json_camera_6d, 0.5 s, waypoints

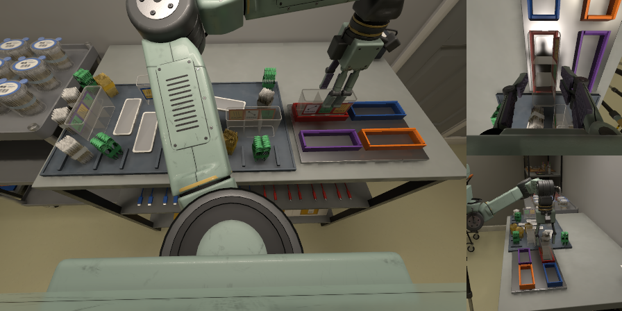R 254 -168 485, 0 50 87, 3 87 -50, 60. Base. Head -1 60. Camera 432, 0 -50 -87
{"arm": {"position": [0.254, -0.168, 0.485], "rotation": [1.000, -0.026, 0.013, 0.029, 0.866, -0.500], "gripper": 0.060}, "base": [0.000, 0.000, 0.000], "head": [-0.019, 1.046]}

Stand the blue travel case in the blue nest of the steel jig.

{"arm": {"position": [0.155, -0.195, 0.469], "rotation": [0.999, -0.034, 0.022, 0.040, 0.864, -0.502], "gripper": 0.063}, "base": [0.000, 0.000, 0.000], "head": [-0.019, 1.046]}
